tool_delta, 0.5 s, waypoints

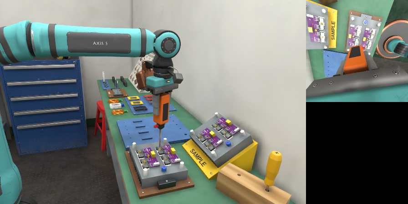R 38 288 680, 0 100 0, -74 0 -67, 42. Base. Camera 497, 1 36 93, 100 -3 0

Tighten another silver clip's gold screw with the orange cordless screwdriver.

R501499510500499500488 B500500500
